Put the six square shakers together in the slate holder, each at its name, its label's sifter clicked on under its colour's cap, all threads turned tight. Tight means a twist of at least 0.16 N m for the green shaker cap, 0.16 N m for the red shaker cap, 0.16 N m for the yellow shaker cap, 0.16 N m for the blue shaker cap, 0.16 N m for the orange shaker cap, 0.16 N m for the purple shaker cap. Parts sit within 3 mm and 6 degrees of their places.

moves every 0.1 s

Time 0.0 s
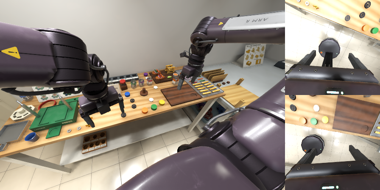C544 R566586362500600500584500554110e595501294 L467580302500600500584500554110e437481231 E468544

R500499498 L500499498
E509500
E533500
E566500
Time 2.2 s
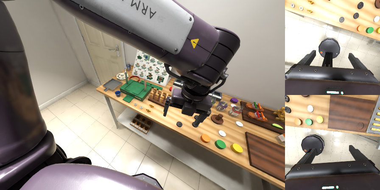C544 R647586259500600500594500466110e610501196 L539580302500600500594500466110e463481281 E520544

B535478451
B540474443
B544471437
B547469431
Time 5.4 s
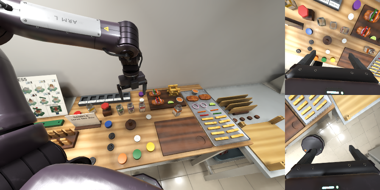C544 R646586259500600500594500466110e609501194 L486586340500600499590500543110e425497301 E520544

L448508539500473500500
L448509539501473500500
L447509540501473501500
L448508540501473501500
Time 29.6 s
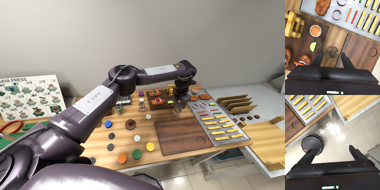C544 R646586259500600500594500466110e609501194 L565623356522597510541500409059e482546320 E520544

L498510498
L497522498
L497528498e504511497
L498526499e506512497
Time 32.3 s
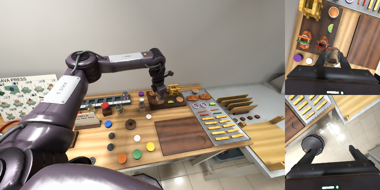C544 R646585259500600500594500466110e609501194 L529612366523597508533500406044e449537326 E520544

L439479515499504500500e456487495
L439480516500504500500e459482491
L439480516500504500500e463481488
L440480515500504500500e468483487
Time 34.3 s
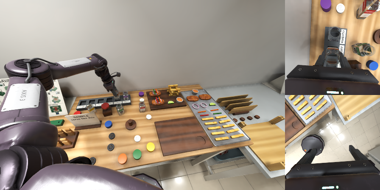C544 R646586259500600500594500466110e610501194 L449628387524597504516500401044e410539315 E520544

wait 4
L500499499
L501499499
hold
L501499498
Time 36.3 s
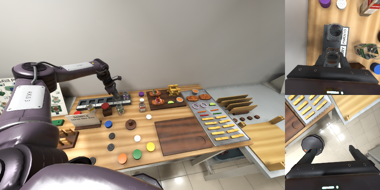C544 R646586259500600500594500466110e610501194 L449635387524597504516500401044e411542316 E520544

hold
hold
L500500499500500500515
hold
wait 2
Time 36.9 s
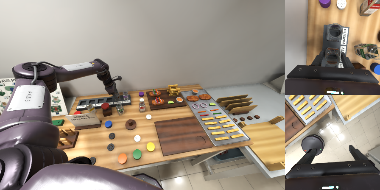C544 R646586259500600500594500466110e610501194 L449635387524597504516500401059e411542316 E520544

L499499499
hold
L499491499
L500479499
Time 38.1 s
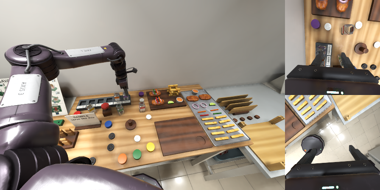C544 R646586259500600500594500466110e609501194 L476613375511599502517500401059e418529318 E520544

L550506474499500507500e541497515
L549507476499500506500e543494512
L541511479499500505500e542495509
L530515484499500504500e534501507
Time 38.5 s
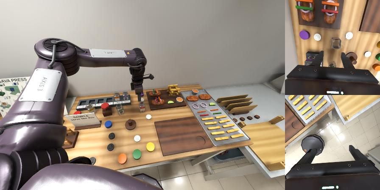C544 R646586259500600500594500466110e609501194 L496617366501600500517500401059e435527323 E520544

L519516490e523508506
L508514496e513508504
L501510498500500500500
L499504499
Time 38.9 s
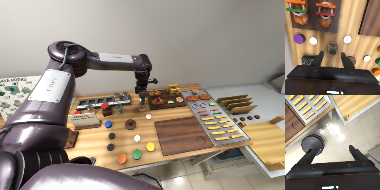C544 R646586259500600500594500466110e609501193 L500623364500600500517500401059e441529324 E520544

hold
hold
hold
hold
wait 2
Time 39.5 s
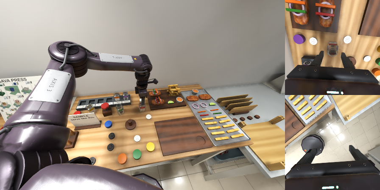C544 R646586259500600500594500466110e609501194 L500623364500600500517500401059e441529324 E520544

hold
L497500499
hold
hold
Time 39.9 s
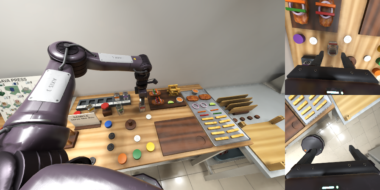C544 R646586259500600500594500466110e609501194 L499623364500600500517500401059e441529324 E520544

hold
L498510498500497500500
L497522496500495500500
L497528497
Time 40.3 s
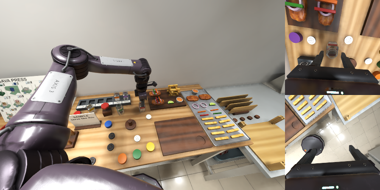C544 R646586259500600500594500466110e609501194 L499629363500600500521500402059e441532325 E520544

L499527499
L499521499
L499514499
L499506499
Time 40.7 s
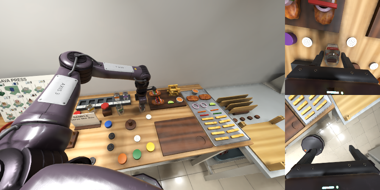C544 R646586258500600500594500466110e609501193 L499638363499600500521500402059e442537326 E520544

L499501499
hold
hold
L499499499500500499482
hold
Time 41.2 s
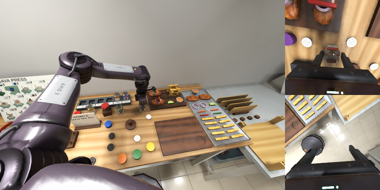C544 R646586259500600500594500466110e609501194 L499638363500600500521500402059e441538326 E520544

hold
hold
hold
hold
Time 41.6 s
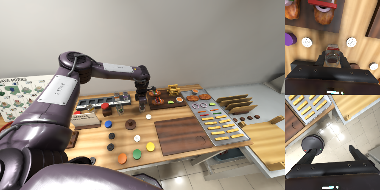C544 R646586259500600500594500466110e609501194 L499638363500600500521500402044e441538326 E520544

L498500500500500500495
hold
L498492499
L497477499
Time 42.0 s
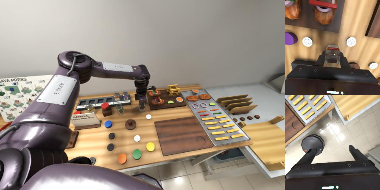C544 R646586259500600500594500466110e609501193 L499635363500600500521500402043e441537326 E520544

L491461501e494478495
L482449502
L470448503
L456456505500501500500
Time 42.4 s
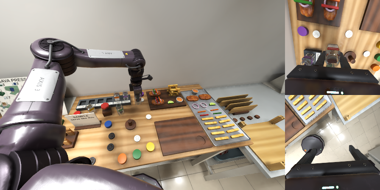C544 R646586259500600500594500466110e609501194 L489614365500600500521500402043e433527322 E520544

L445469508
L438483509499501500500e466494486
L436493509e468497485
L435497509500501501500
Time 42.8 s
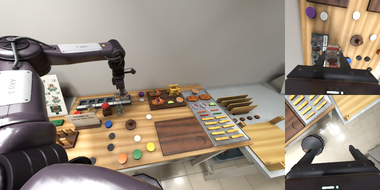C544 R646586259500600500594500466110e610501194 L463608369501600500519499402043e417524315 E520544

L435499509
L435499510
L435500509500501500500
L436500509e484504489
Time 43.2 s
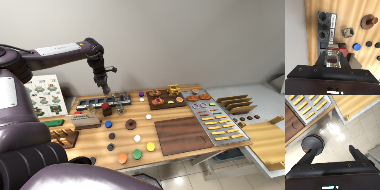C544 R646586259500600500594500466110e610501194 L434608373501600499518499402043e404527308 E520544

L436501509501501501500e489503492
L437504509501501501500e492505495
L440512508e497508501
L445521508500501500500e501510505
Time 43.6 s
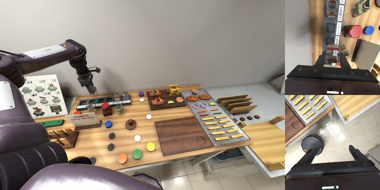C544 R646586259500600500594500466110e610501194 L408612377501600499517499401043e400529305 E520544

L456529506e503515508
L472532504501501501500e502518507
L486530501e501520506
L495522500e501517505
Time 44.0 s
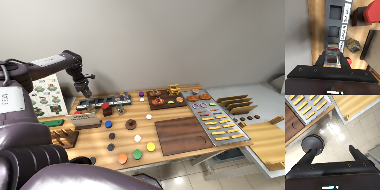C544 R646586259500600500594500466110e610501194 L396625379500600499516499401043e400537307 E520544

L499513499e502507503
L500505498e503501503
Le503501503
hold
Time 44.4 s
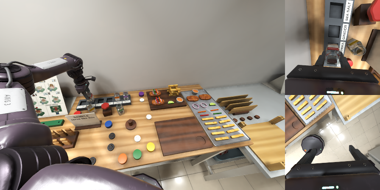C544 R646586259500600500594500466110e610501194 L396628379500600500516500401043e400539307 E520544

hold
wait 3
L502498498
hold
hold
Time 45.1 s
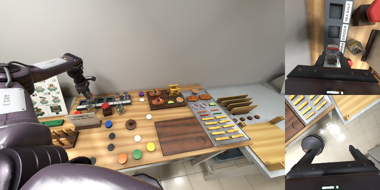C544 R646586259500600500594500466110e610501194 L397628379500600500516500401043e400539307 E520544

hold
L500502498
L500505498
L500508499
L500509499
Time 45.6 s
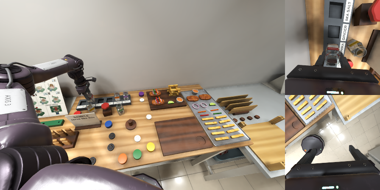C544 R646586259500600500594500466110e610501194 L397630379500600500516500401043e400540307 E520544

L500510498
L501510499
L501507499e502509503
L501504499
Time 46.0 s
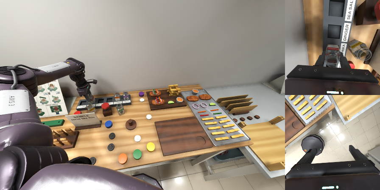C544 R647586259500600500594500466110e610501194 L397635379500600500516500401043e400542308 E520544

L501502498
hold
hold
L501500499500500500515
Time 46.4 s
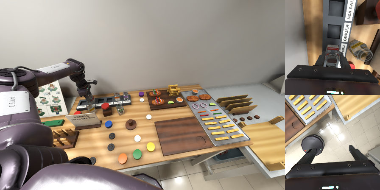C544 R646586259500600500594500466110e610501194 L396635379500600500516500401043e400543308 E520544

hold
hold
hold
hold
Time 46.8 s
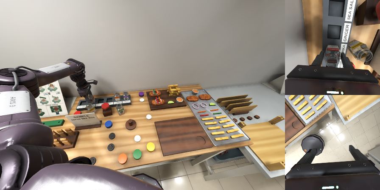C544 R646586259500600500594500466110e610501194 L397635379500600500516500401056e400543308 E520544

hold
L500492498
L500480498
L500465498
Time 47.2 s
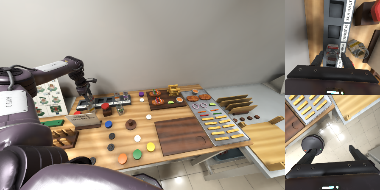C544 R646586259500600500594500466110e610501194 L397632379500600500516500401058e399542307 E520544

L500452499
L504455491500494497500
L509471477501483493500e478493475
L512491467503473490500e466507461
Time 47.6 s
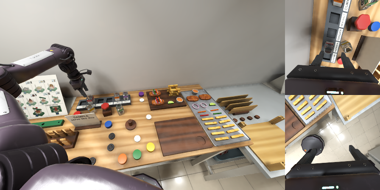C544 R646586259500600500594500466110e610501193 L399614373506600503532500405058e393537300 E520544

L514506466505468488500e463526453
L513514469506469489500e470536453
L511515474505474491500
L509513481504482494500
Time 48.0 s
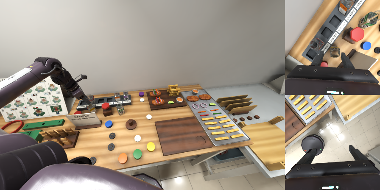C544 R647586259500600500594500466110e610501194 L405620361517597516569500427058e380551280 E520544

L505511488
L503507494e497498495
L501503497500500500500e499494500
Le501500502
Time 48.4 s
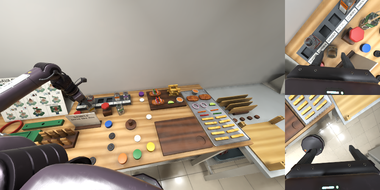C544 R647586259500600500594500466110e610501194 L406623359517597518572500430058e378553275 E520544

hold
hold
hold
hold
hold
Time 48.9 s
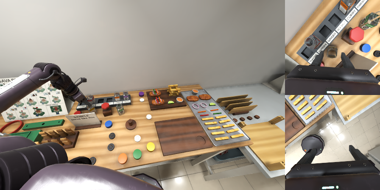C544 R647586259500600500594500466110e610501194 L406623359518597518571500430058e378554275 E520544

L500511499500501500500
L500522499
L499527499
L500527498
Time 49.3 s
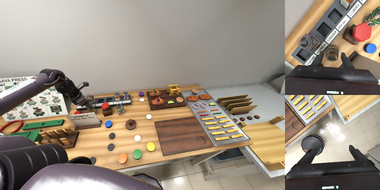C544 R647586259500600500594500466110e610501194 L405633359518597517571500429058e379553275 E520544

L500521498
L500513499
L500506499
hold
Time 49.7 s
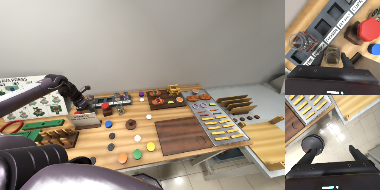C544 R647586259500600500594500466110e610501194 L406638359518597517571500429058e379553276 E520544

hold
hold
L500498499500501500482
hold
L500499499
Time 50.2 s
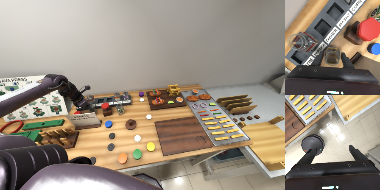C544 R647586259500600500594500466110e610501194 L406638359518597517570500429058e379553276 E520544

hold
hold
hold
L500499499500500500494
Le500495502
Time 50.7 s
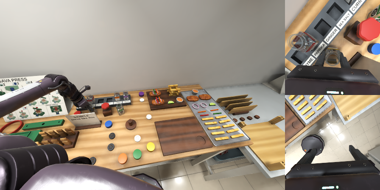C544 R647586259500600500594500466110e610501194 L405638359518597517570500429044e379553276 E520544

hold
Re500500502 Le501494502
hold
hold
